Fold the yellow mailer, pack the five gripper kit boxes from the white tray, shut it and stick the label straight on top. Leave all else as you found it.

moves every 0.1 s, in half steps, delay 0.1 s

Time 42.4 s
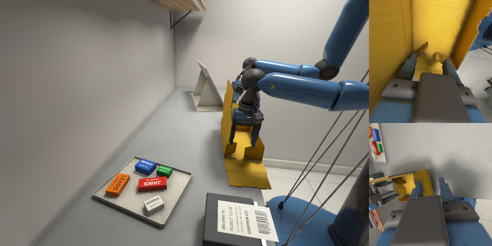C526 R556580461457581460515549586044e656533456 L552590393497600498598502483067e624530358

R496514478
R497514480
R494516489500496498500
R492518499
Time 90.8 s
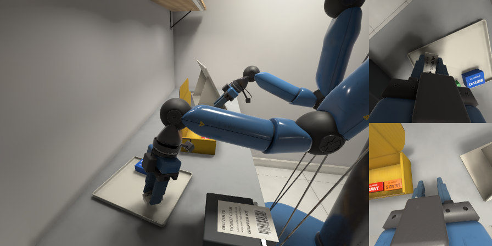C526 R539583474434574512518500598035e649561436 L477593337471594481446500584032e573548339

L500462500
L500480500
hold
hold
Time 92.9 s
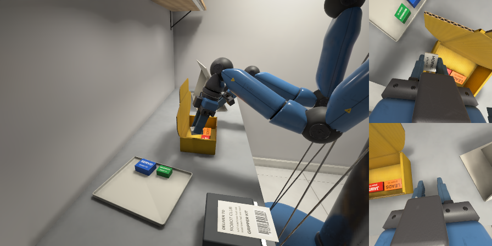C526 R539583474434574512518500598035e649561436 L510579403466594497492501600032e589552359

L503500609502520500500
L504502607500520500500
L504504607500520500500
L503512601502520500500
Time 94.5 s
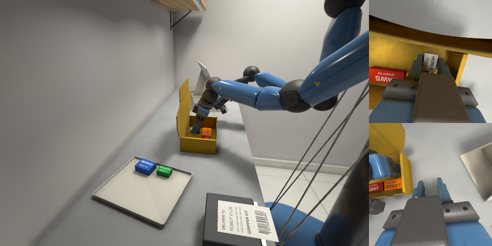C526 R539583474434574512518500598035e649561436 L511602444466594506518500598041e582539379

L502430500
L503414491500500500503
L498428462500502498500
L492454428498504498507
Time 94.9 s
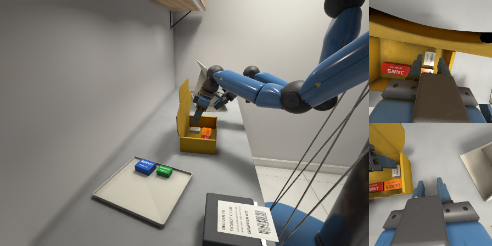C526 R539583474434574512518500598035e649561436 L511585442466594507518499598041e583541377

L486476409498504498500
L483492399500506498507
L482498396500506498500
L482498396498504498504
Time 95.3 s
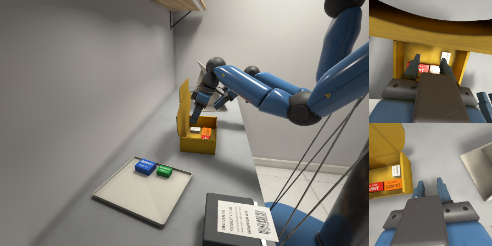C526 R539583474434574512518500598035e649561436 L508581425467594508522500598052e584546368

L482496397498506498500
L483496399498506498504
L483496399500504498500
L482496398500504498504
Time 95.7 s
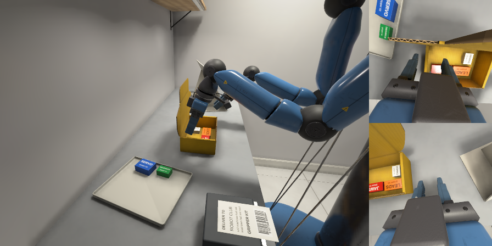C526 R539583474434574512518500598035e649561436 L504580402469595508526500596060e586551356

L480496398498506498500
L477498402498506498504
L460502411500508498500
L441508429499510496500
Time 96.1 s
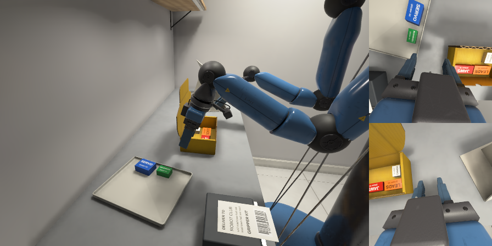C526 R539583474434574512518500598035e649561436 L499579377471595510531500595068e584553346

L420514461497512496500
L407520492497514496500
L405520514497514496500
L411518525498512498500
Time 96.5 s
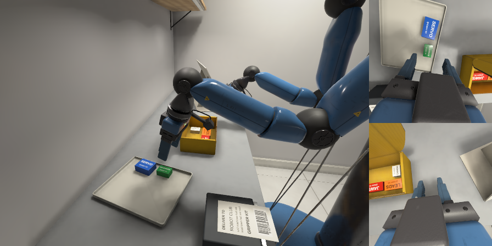C526 R539583474434574512518500598035e649561436 L483582370474596511539500592068e573547345

L429514524498510500500
L450510519500508500500
L475504510
hold
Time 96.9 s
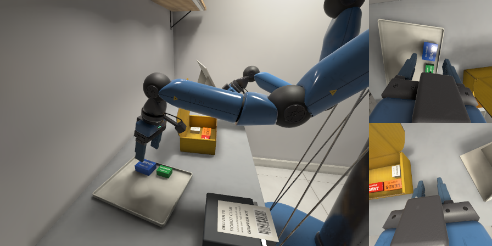C526 R539583474434574512518500598035e649561436 L467586374477597512547500588068e558535349

hold
hold
hold
L500500502
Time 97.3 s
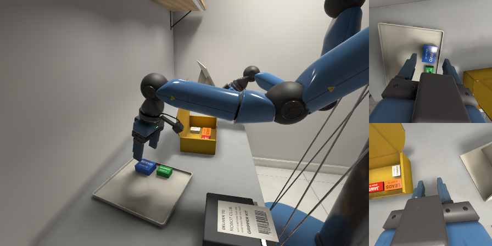C526 R539583474434574512518500598035e649561436 L466586375477596513547500588068e557534349

L500498502
hold
hold
hold
L496516503
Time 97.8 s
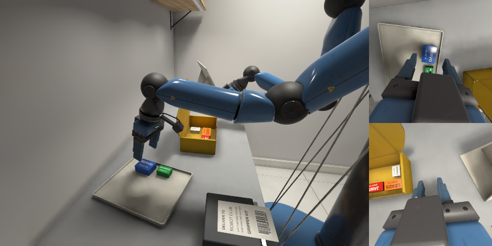C526 R539583474434574512518500598035e649561436 L466586375477596512547500588068e557534349

L493534505500498500500
L493546505
L492552503500498500500
L496546501
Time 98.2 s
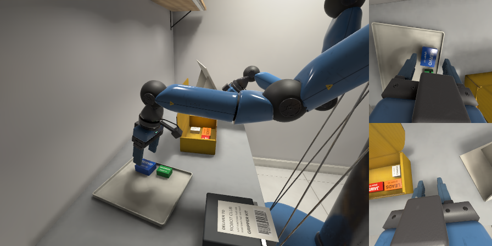C526 R539583474434574512518500598035e649561436 L465593376477597512546500589068e556532350

L498534500
L500518500
hold
hold
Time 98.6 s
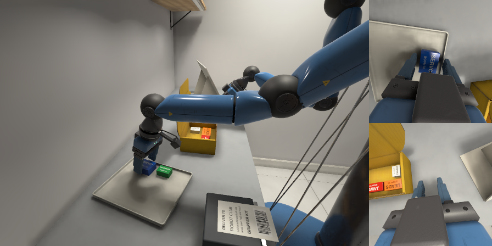C526 R539583474434574512518500598035e649561436 L464601376477597512546500589068e554530350

L500498500500500500460
L500500500500500500460
L500500500500500500460
L500498500500500500460
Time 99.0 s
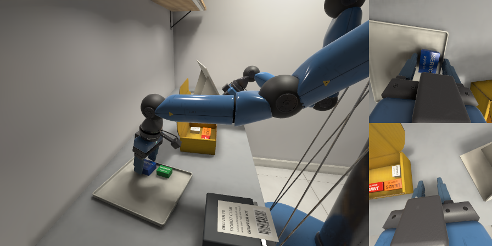C526 R539583474434574512518500598035e649561436 L464601376477597512546500589051e554531350

L500498500500500500460
L500498500500500500490
L500496500500500500490
L500484500500500500490
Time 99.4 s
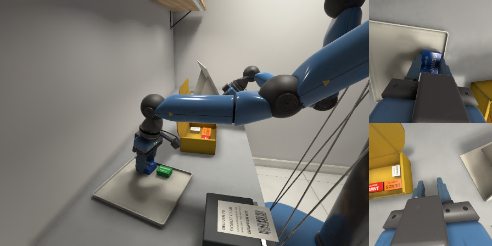C526 R539583474434574512518500598035e649561436 L464601376477597512546500589044e554530350

L502468500
L502450500
L500438500
L500444500
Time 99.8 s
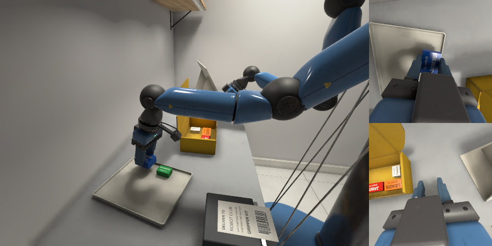C526 R539583474434574512518500598035e649561436 L464592376477597512546500589044e556532350

L500460500
L500480500
hold
hold
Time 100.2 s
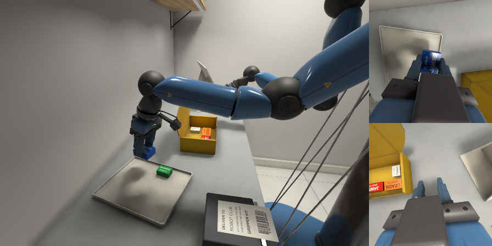C526 R539583474434574512518500598035e649561436 L464585376477597512546500589044e555532350

hold
hold
hold
L500498498
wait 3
L521496494500498500500
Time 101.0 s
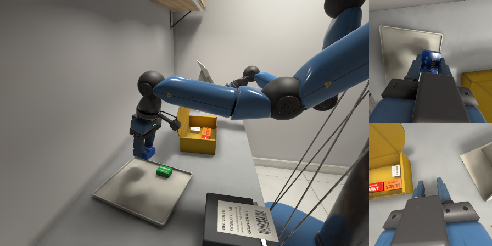C526 R539583474434574512518500598035e649561436 L464585376477597512546500589044e555532350

L546490486500494500500
L571486478500492500500
L591480472500490500500
L602480478500486500500
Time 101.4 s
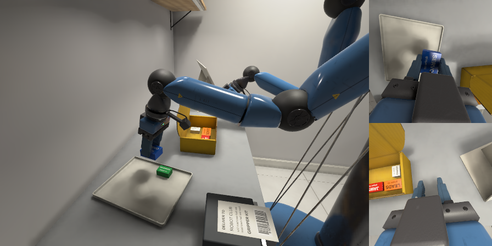C526 R539583474434574512518500598035e649561436 L473583373476596511542500591044e564540348

L601482495500486498500
L588486529500486498500
L572490563500486498500
L550494589498488498500
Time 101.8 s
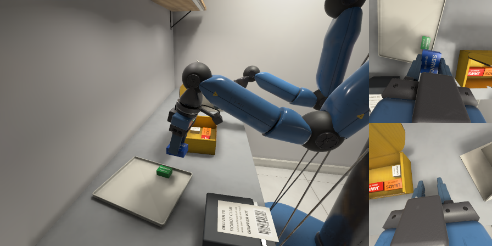C526 R539583474434574512518500598035e649561436 L494579373475596509533499595044e580551346

L530498602500490498500
L520500606500490500500
L518500604500492500500
L518500606502492500500
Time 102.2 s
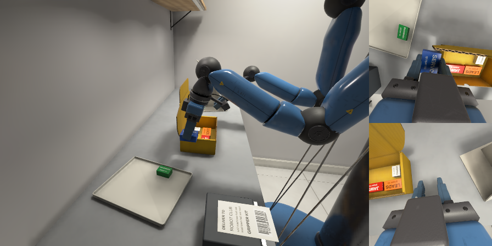C526 R539583474434574512518500598035e649561436 L502579394475597506524501597044e583551355

L517510599502492500500
L512544569
L504576534500498502500
L500578510
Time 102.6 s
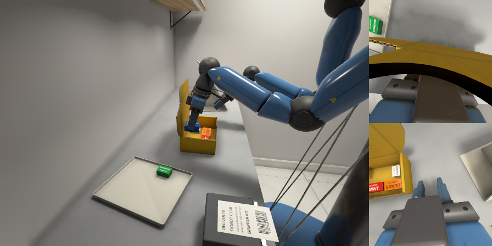C526 R539583474434574512518500598035e649561436 L506583414475597504519501598044e582547364

L498564500502500500500
L500550498
L502538498500500500510
L502520498500500502508
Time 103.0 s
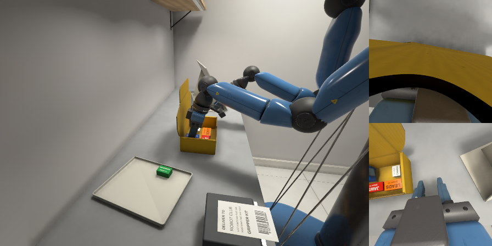C526 R539583474434574512518500598035e649561436 L506598416475597505518500598044e583548364

L500506500
hold
hold
hold
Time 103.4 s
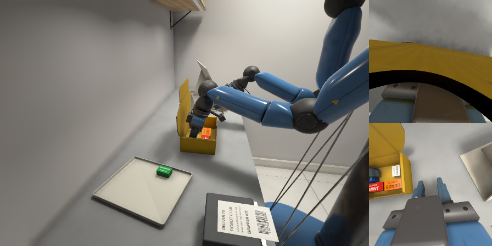C526 R539583474434574512518500598035e649561436 L506601416474596505518500598052e584548363

L502496500
L502480500
L500460500
L502436498
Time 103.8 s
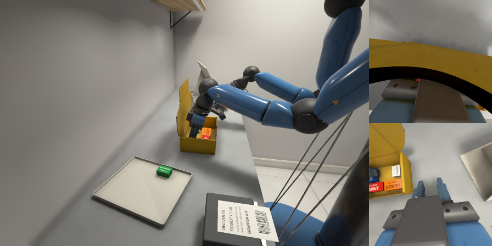C526 R539583474434574512518500598035e649561436 L506598416474596505518500598052e584548363

L503418493
L496428466500502498500
L491452435499506496500
L485474411499506496500
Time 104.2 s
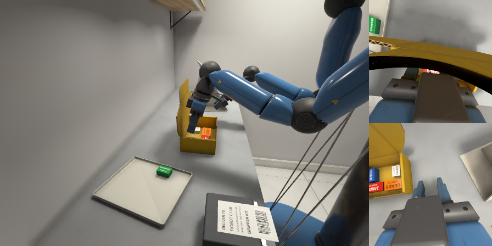C526 R539583474434574512518500598035e649561436 L506583411475597505520500598052e583548363

L483488401497506496500
L483494401497508496500
L479496404500508498503
L470500408499510496500
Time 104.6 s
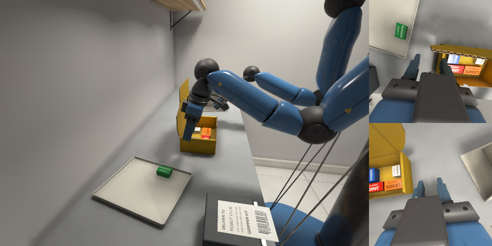C526 R539583474434574512518500598035e649561436 L502580389478597506526500597052e582550354

L459508416497512494500
L444520433497514494500
L435528450497514496500
L442526467497512496500
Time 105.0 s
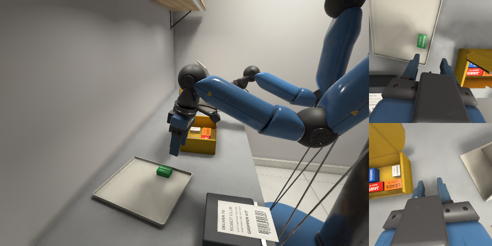C526 R539583474434574512518500598035e649561436 L489584371482598507536500593055e574547347

L459518485497508496500
L479508496500504498500
L494502499
L500498500500500502500
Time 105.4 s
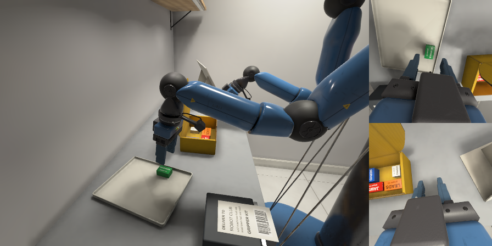C526 R539583474434574512518500598035e649561436 L483587369485599507540499592055e569544346

hold
L500502502
L496516503
L492532503500498500500
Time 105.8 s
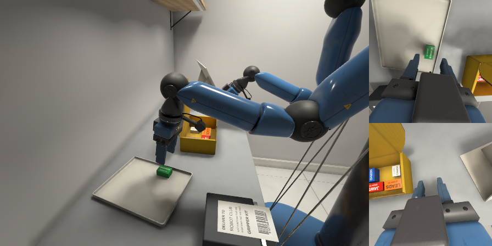C526 R539583474434574512518500598035e649561436 L483588369484598507540500592055e569544346

L490546504
L492552503500498500500
L496546501
L500534500
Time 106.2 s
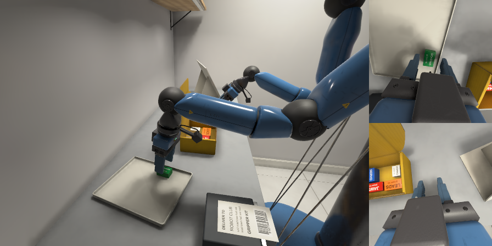C526 R539583474434574512518500598035e649561436 L481597370484599507539500592055e568544347

L502518500
L500506500
L500500500
L500498500500500500460
L500500500500500500460
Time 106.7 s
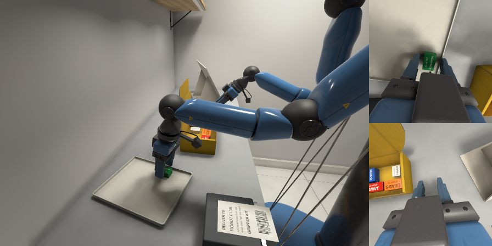C526 R539583474434574512518500598035e649561436 L481601370484598507539500592055e568544347

L500500500500500500460
hold
L502498500500500500460
L502498500500500500469
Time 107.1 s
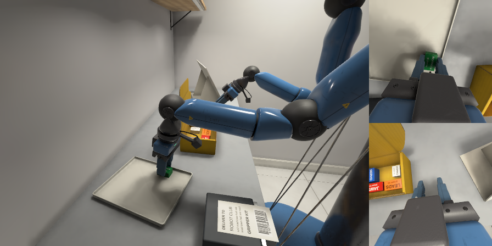C526 R539583474434574512518500598035e649561436 L481601370484598507539500592029e568544347

L500496500
L500484500
L500468500
L500450500
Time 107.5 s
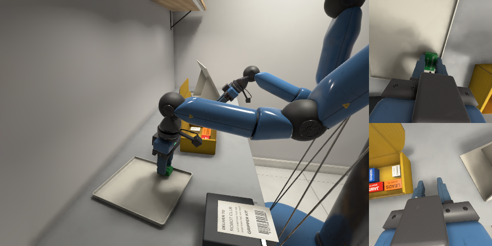C526 R539583474434574512518500598035e649561436 L481599370484598507539500592029e568544347

L500438500
L500444500
L500460500
L500480500
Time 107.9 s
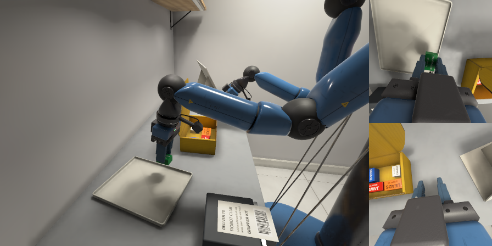C526 R539583474434574512518500598035e649561436 L481587370484598507539500592029e568543347

hold
L500498500
hold
L502498500
L517494495500498500500
L539488491500494500500
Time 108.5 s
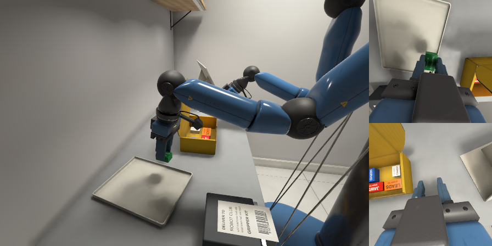C526 R539583474434574512518500598035e649561436 L482585370484598507539500592029e567543347

L565482489500490500500
L584476492500490500500
L586476516500488500500
L577480546500488498500
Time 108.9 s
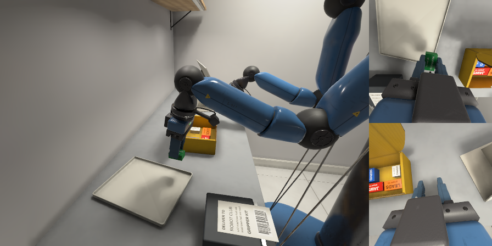C526 R539583474434574512518500598035e649561436 L497581368483598506532500595029e581552345

L551488574498490498500
L526496595500492498500
L514500603500494498500
L509500602500496500500
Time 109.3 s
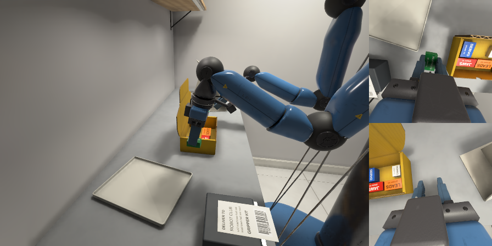C526 R540583474434574512518500598035e649561436 L507579383483598504525500597029e584552350

L507498600502496502500
L507498600502496500500
L509500602500496500500
L509500602500496500500
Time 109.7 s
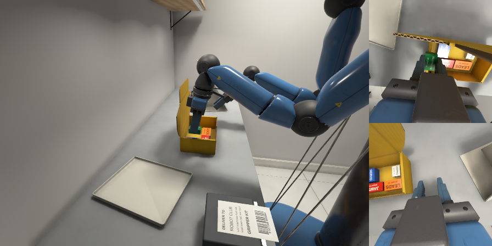C526 R539583474434574512518500598035e649561436 L508579405483599504522500598029e581548361

L507506598502496500500
L505520590502496502500
L504550556
L500574522
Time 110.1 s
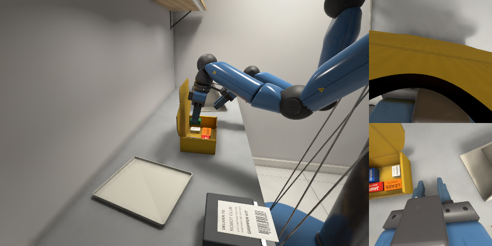C526 R539583474434574512518500598035e649561436 L510583429483598503518500598029e578540374

L498574502502500500500
L500558498
L499546496
L500536498500500500510
